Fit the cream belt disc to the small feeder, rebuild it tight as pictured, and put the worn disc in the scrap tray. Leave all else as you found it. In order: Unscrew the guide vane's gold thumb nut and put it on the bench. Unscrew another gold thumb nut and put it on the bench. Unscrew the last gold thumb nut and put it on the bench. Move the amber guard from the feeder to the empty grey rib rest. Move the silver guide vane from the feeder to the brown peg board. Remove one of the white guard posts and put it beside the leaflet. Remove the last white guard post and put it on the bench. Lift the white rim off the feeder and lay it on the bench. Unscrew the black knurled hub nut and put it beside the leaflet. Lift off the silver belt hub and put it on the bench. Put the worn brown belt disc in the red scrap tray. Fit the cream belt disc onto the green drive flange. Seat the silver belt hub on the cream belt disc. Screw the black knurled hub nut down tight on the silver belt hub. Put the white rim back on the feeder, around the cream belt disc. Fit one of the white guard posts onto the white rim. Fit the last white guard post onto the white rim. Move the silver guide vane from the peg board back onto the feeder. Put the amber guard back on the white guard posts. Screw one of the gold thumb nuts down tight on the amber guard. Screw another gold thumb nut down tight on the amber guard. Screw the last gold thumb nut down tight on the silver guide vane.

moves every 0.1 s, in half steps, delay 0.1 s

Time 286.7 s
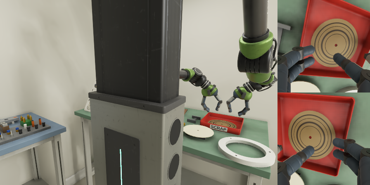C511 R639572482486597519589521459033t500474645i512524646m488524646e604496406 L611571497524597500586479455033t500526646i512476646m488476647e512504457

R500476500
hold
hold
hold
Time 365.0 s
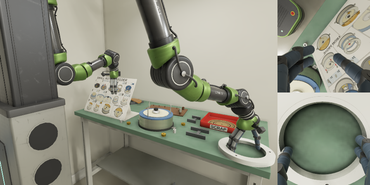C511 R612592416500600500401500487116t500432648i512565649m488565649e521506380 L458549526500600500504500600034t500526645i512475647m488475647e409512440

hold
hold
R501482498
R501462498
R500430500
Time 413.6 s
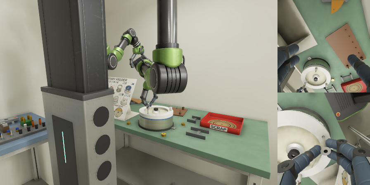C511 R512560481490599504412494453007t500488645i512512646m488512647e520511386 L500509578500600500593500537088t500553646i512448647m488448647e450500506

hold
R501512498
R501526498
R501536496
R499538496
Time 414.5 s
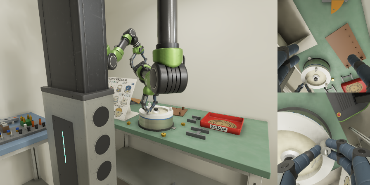C511 R512568481490599504412494453007t500488645i512512646m488512647e520511386 L500509578500600500593500537088t500553646i512448647m488448647e450500506

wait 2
Rt500508497i500494498m500491497
Rm500491496
Rt500504499i500497499m500495499
Rt500499500i500501500m500499500
Rt500498500i500502500m500502500
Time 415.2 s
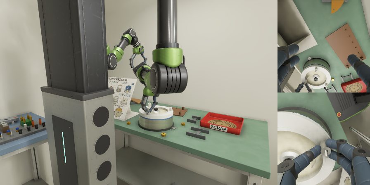C511 R512568481490599505412494453007t500488645i512512646m488512647e520511386 L499509578500600500593500537088t500553646i512448647m488448647e450500506

R499500498t500497500i500503500m500503500
Rt500496500i500504500m500504500
Rt500492500i500508500m500508499
Rt500491500i500508500m500509499
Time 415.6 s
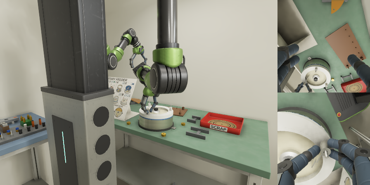C511 R512568481490599504412494453015t500484645i512516646m488516647e520511386 L500509578500600500593500537088t500553646i512448647m488448647e450500506

Rm500506499
Rm500503500
hold
R501498498
hold
R501488498
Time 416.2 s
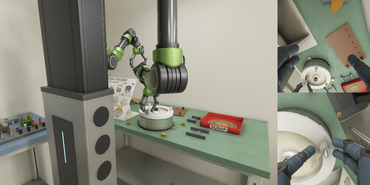C511 R512568481490599504412494453030t500476645i512523646m488523646e520511386 L500509578500600500593500537088t500553646i512448647m488448647e450500506

R499470498
R501452496
R501440496
R517444484500502500500
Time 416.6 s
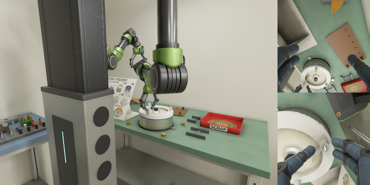C511 R512563481490599505412494453030t500476645i512523646m488523646e520511386 L500509578500600500593500537088t500553646i512448647m488448647e450500506

R544456465499506498500
R574474441497512495500
R596488422497514495500
R610496412497516495500
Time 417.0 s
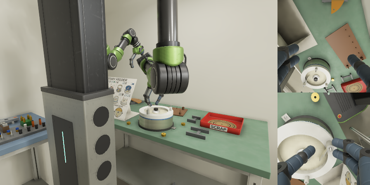C511 R520556475492600504410494456030t500476645i512523646m488523646e520511381 L499510578500600500593500537088t500553646i512448647m488448647e450500506

R615500409498516493500
R615500409496518493500
R615502409496518493500
R614502411496518493500
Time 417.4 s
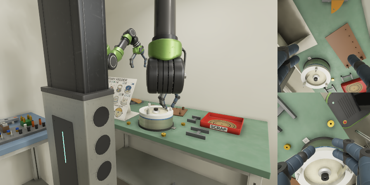C511 R540556460495600503406496465030t500476645i512523646m488523646e514508369 L500509578500600500593500537088t500553646i512448647m488448647e450500506

R614502413496518493500
R606500419496516493500
R593500428496514493500
R569500445
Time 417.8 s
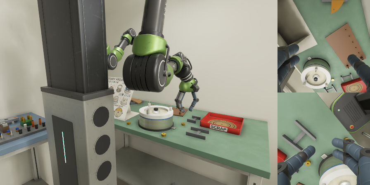C511 R558557447498600501403498475030t500476645i512523646m488523646e501505366 L500509578500600500593500537088t500553646i512448647m488448647e450500506

R539500468
R517500486499502498500
hold
R501500498
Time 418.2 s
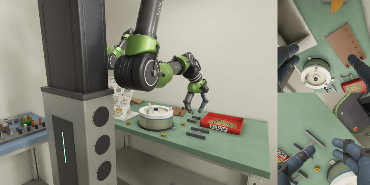C511 R565557441499600500403499477030t500476645i512523646m488523646e496505369 L500509578500600500593500537088t500553646i512448647m488448647e450500506

hold
B501500500
B508503500
B520508500
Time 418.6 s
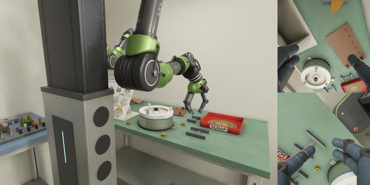C511 R565557442500600500403500478030t500476645i512523646m488523646e496505369 L500509578500600500593500537088t500553646i512448647m488448647e450500506

B532514500
B541517500
B545518501
B544518501
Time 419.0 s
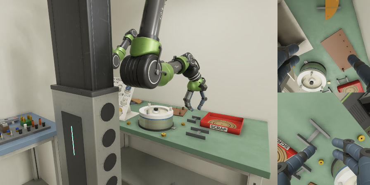C511 R569557456500600501403500478030t500476645i512523646m488523646e499505381 L503509592500600500593500537088t500553646i512448647m488448647e454500518

B536515500
B523509500
B509503500
hold
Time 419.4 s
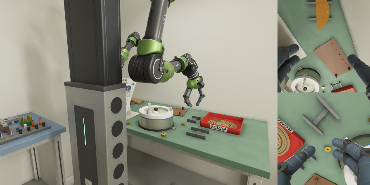C511 R573557472500600499403500477030t500476645i512523646m488523646e503505397 L507511609500600499593500538088t500553646i512448647m488448647e458500534

hold
hold
hold
hold
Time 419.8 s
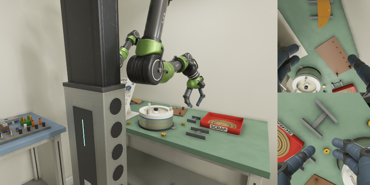C511 R573556468500600501403500478030t500476645i512523646m488523646e503505397 L507509604501600500593499538088t500553646i512448647m488448647e458500534

hold
hold
hold
hold
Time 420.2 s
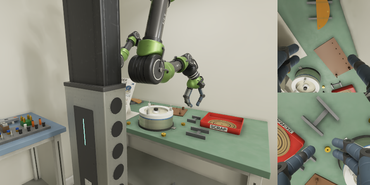C511 R573557471500600500403500478030t500476645i512523646m488523646e504505397 L507510607500600499593500538088t500553646i512448647m488448647e458500534

hold
hold
hold
L495528511500498500500
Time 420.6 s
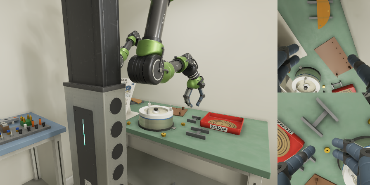C511 R573557470500600500403500478030t500476645i512523646m488523646e503505397 L507509606500600500593500538088t500553646i512448647m488448647e458500534

L488556519
L481592530500496500500
L476614537500494500500
L475628543500492500500
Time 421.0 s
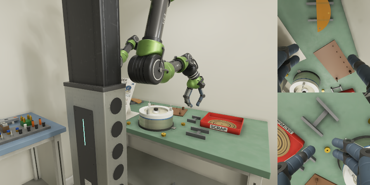C511 R573557470500600500403500478030t500476645i512523646m488523646e503505397 L505520610500600499592500539088t500553646i512448647m488448647e456501533

L474634546502492501500
L474638546502492501500
L473638548
L474638546502492499500
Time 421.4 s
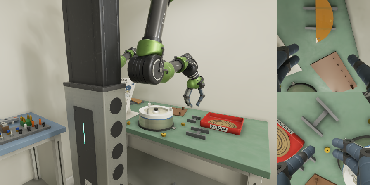C511 R573557470500600500403500478030t500476645i512523646m488523646e503505397 L501542618500600499590501543088t500553646i512448647m488448647e454502532

L474636546502492499500
L474632544502492499500
L477624541502494501500
L483606530
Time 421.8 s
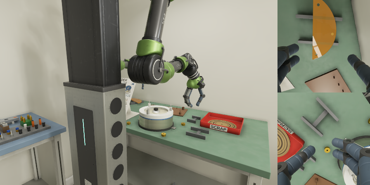C511 R573557470500600500403500478030t500476645i512523646m488523646e503505397 L497565626500600499588500547088t500553646i512448647m488448647e453500536

L490584518
L496552507
hold
hold
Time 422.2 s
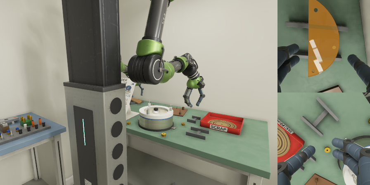C511 R573557470500600500403500478030t500476645i512523646m488523646e503505397 L495579629500600499588501548088t500553646i512448647m488448647e454496543

L499498498
hold
hold
L499512498
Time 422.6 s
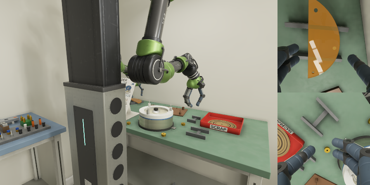C511 R573557470500600500403500478030t500476645i512523646m488523646e503505397 L495579629500600499588500548088t500553646i512448647m488448647e454495543

L499526498502498501500
L499538498
L499542498
L499542498
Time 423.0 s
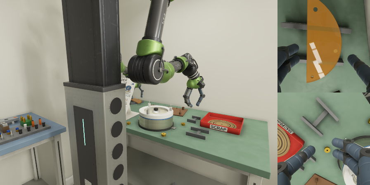C511 R573557470500600500403500478030t500476645i512523646m488523646e503505397 L495584629500600500588500548088t500553646i512448647m488448647e454495544

L499538498501500498500
L499526498
L499512498
hold
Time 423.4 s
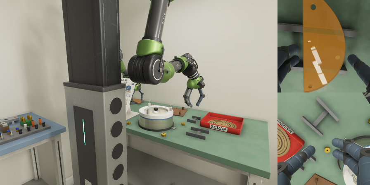C511 R573557470500600500403500478030t500476645i512523646m488523646e503505397 L495590629500600500588500548088t500553646i512448647m488448647e456491549

hold
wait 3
L499496496
hold
hold
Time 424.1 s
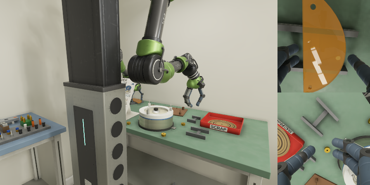C511 R573557470500600500403500478030t500476645i512523646m488523646e503505397 L495590629500600500588500548088t500553646i512448647m488448647e456490550

hold
hold
Lt500496500i500503500m500503500
Li500504500m500504500
Lt500495500
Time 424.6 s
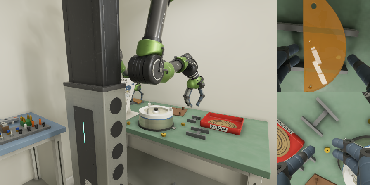C511 R573557470500600500403500478030t500476645i512523646m488523646e503505397 L495590629500600500588500548085t500551646i512449647m488449647e456491549

Lt500495500i500504500m500504500
Lt500495500i500504500m500504500
Lt500495500i500504500m500504500
Lt500495500i500504500m500504500
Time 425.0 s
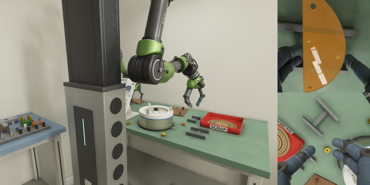C511 R573557470500600500403500478030t500476645i512523646m488523646e503505397 L495590629500600500588500548075t500546646i512454647m488454647e456491549

Lt500500499i500504500m500504500
Li500500499m500500499
Lt500493500i500504500m500504500
Lt500485499i500508500m500508500
Lt500481498i500513499m500513499
L501494498m500514499
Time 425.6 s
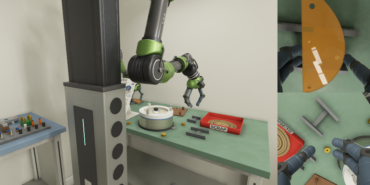C511 R573557470500600500403500478030t500476645i512523646m488523646e503505397 L495590629500600500588500548070t500543645i512456647m488455647e456491549

L501480498t500483497i500516498m500516498
L501460498
L499440496i500515499
L497424495
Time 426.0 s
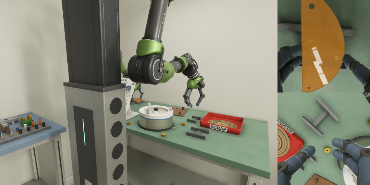C511 R573557470500600500403500478030t500476645i512523646m488523646e503505397 L495588629500600500588500548069t500542645i512456646m488456646e455493547

L499408496
L500394494
L506390479
L511396462500504500500
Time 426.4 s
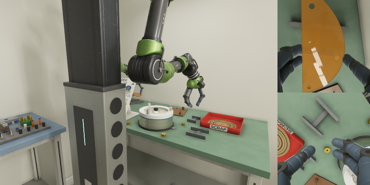C511 R573557470500600500403500478030t500476645i512523646m488523646e503505397 L495574629501600501588499548069t500542645i512456647m488456646e453498540

L514422454500528500500
L513452458500556500500
L514476467502578501500
L519486472506590500500
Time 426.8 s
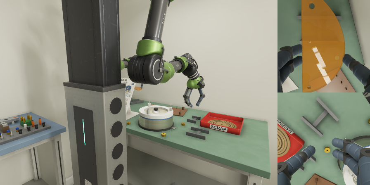C511 R573557470500600500403500478030t500476645i512523646m488523646e503505397 L497559622500600501593499537069t500542645i512456647m488456646e452501534

L528490471511602497500
L538492463518612495500
L547496454522620496500
L553498447525626499500
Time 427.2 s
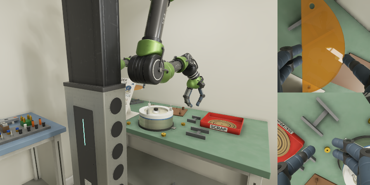C511 R573557470500600500403500478030t500476645i512523646m488523646e504505397 L501558618503600506598499481069t500542645i512456647m488456646e453500536

L558500444527628502500
L560502445528628504500
L563504444531626507500
L563506442534626510500
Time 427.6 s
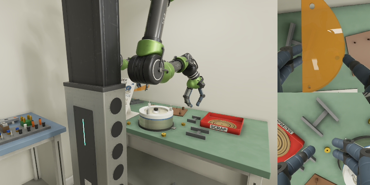C511 R573557470500600500403500478030t500476645i512523646m488523646e503505397 L511558610511598517560508420069t500542645i512456647m488456646e457499536

L566506438536626513500
L567504437538624513500
L568500433539622516500
L566500426540622518500
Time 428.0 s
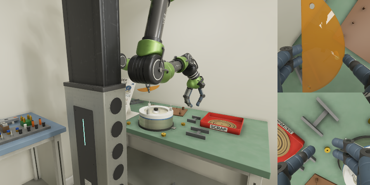C511 R573557470500600500403500478030t500476645i512523646m488523646e503505397 L522559601521594526491529405069t500542645i512456647m488456646e463500531

L559496415537622522500
L552494405534620527500
L538492393531620530500
L530490386528620533500
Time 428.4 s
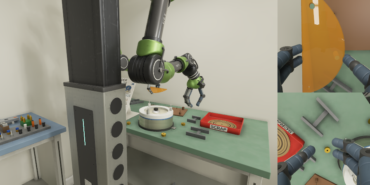C511 R573557470500600500403500478030t500476645i512523646m488523646e503505397 L533559587530591529430541442069t500542645i512456647m488456646e467503521

L518488376525620537500
L507488371520622539500
L500488368518622539500
L495488371516624538500
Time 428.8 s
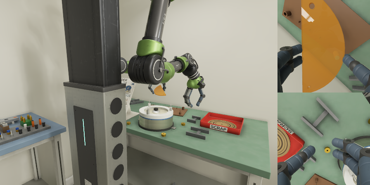C511 R573557470500600500403500478030t500476645i512523646m488523646e503505397 L538557567529593521404528508069t500542645i512456647m488456646e465506509

L494488373512626535500
L491488376511626534500
L490490380509626532500
L489494384508628529500
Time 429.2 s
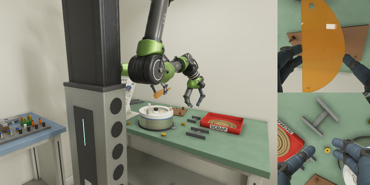C511 R573557470500600500403500478030t500476645i512523646m488523646e504505397 L537556546520597511432506573069t500542645i512456647m488456646e457510499

L488496386505628526500
L487498390503630526500
L488500394499628523500
L489504403499624518500
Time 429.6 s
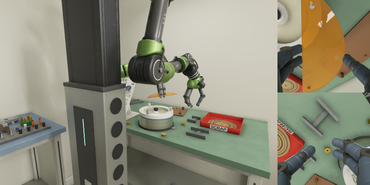C511 R573557470500600500403500478030t500476645i512523646m488523646e504505398 L536555526508600504499496600069t500542645i512456647m488456646e447512494

L495512427498594512500
L499522456499560504500
L500528479498528501500
L500526492
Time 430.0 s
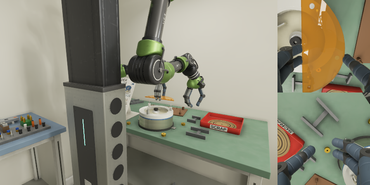C511 R573557470500600500403500478030t500476645i512523646m488523646e504505398 L535557513500600502555499583069t500542645i512456647m488456646e440512493

hold
L498508499
L498502499501500498500
hold
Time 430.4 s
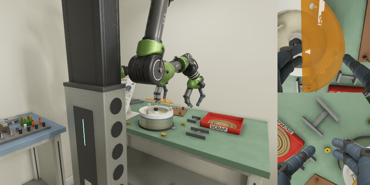C511 R573557470500600500403500478030t500476645i512523646m488523646e504505398 L535560512500600500559500581069t500542645i512456647m488456646e439512493

hold
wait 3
L498500501
hold
hold
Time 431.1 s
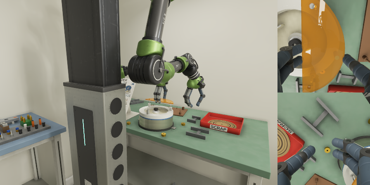C511 R573557470500600500403500478030t500476645i512523646m488523646e504505397 L535560512500600501559499581069t500542645i512456647m488456646e438512492

hold
L499502502499500502500
L499504502499502504500
hold
L499502502
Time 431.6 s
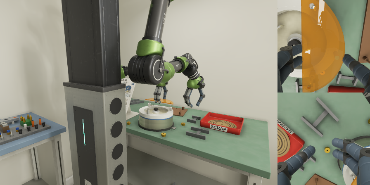C511 R573557470500600500403500478030t500476645i512523646m488523646e504505398 L535561512499600500560500580069t500542645i512456647m488456646e439512493

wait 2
L498498499
hold
L498500499
L500504500
L500506500498498499500
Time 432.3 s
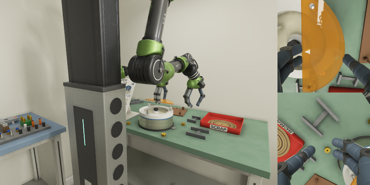C511 R573557470500600500403500478030t500476645i512523646m488523646e504505398 L535561513499600500560501580069t500542645i512456647m488456646e439512493

L500508500
L499508498
L499508498
L498506499
